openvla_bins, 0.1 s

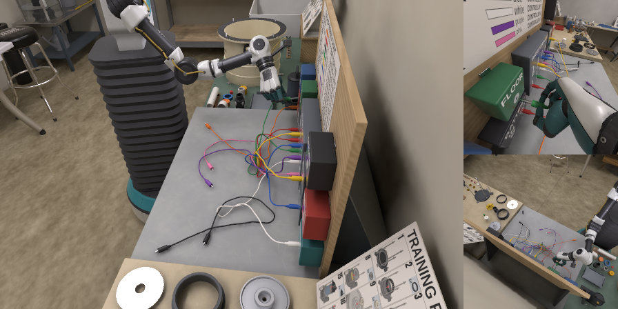R 199 -196 1204, 52 71 47, -19 64 -75, 2, tips 18 34 106, 20 57 108, 7 45 63, -10 44 55, -22 42 50. Base. Camera 1583, -5 -77 -64

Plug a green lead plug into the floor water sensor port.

130 128 128 129 127 132 1 128 128 128 128 128 128 128 128 128 128 128 128 128 128 128 128 128 128
